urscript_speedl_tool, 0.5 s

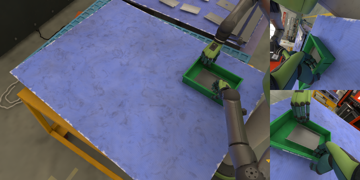R 427 1014 867, 16 99 4, -77 14 -63, 22, tips 15 28 125, 21 65 125, 4 64 125, -12 66 122, -28 67 109. L 407 1014 656, -36 88 30, -64 0 -77, 23, tips 15 -27 124, 21 -67 125, 4 -63 125, -13 -65 121, -27 -71 110. Camera 1995, -1 83 56, 100 1 0

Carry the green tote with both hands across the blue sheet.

speedl(in_tool([-0.001, 0.001, 0.002, 0.01, -0.01, 0.00]), a=5) # right
rq_move(238) # right
set_thumb([0.000, 0.014, 0.000]) # right
set_index([0.000, -0.016, 0.000]) # right
set_middle([0.000, -0.004, 0.000]) # right
set_ring([0.000, 0.004, 0.000]) # right
set_little([0.002, 0.001, 0.000]) # right
speedl(in_tool([0.002, 0.001, 0.002, 0.00, 0.00, 0.00]), a=5) # left
rq_move(235) # left
set_thumb([0.000, -0.012, 0.000]) # left
set_index([0.000, 0.013, 0.000]) # left
set_middle([0.000, 0.015, 0.001]) # left
set_ring([0.000, 0.016, 0.000]) # left
set_little([0.000, 0.017, 0.000]) # left
